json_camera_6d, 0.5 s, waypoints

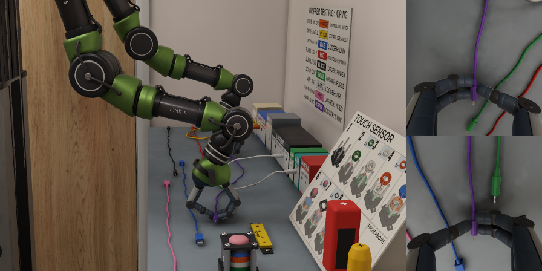R 31 198 1396, 10 97 22, 99 -10 -1, 4, tips 0 -12 126, 12 9 129, -12 10 130. L 77 69 1933, 11 96 25, -92 19 -34, 4, tips 0 11 126, 12 -9 129, -12 -11 129. Base. Camera 527, 1 -97 -23
{"right": {"position": [0.031, 0.198, 1.396], "rotation": [-0.015, -0.216, 0.976, 0.995, -0.103, -0.007], "gripper": 0.004, "thumb": [0.000, -0.012, 0.126], "index": [0.012, 0.009, 0.129], "middle": [-0.012, 0.010, 0.130]}, "left": {"position": [0.077, 0.069, 1.933], "rotation": [0.375, 0.195, -0.906, -0.921, 0.192, -0.340], "gripper": 0.004, "thumb": [0.000, 0.011, 0.126], "index": [0.012, -0.009, 0.129], "middle": [-0.012, -0.011, 0.129]}, "base": [0.000, 0.000, 0.000]}

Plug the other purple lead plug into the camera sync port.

{"right": {"position": [0.052, 0.085, 1.407], "rotation": [-0.391, -0.061, 0.918, 0.832, -0.449, 0.325], "gripper": 0.000, "thumb": [0.000, -0.002, 0.121], "index": [0.012, 0.001, 0.125], "middle": [-0.012, 0.000, 0.125]}, "left": {"position": [0.096, -0.021, 1.884], "rotation": [-0.049, 0.280, -0.959, -0.918, 0.366, 0.154], "gripper": 0.000, "thumb": [0.000, 0.001, 0.121], "index": [0.012, 0.000, 0.125], "middle": [-0.012, -0.001, 0.125]}, "base": [0.000, 0.000, 0.000]}
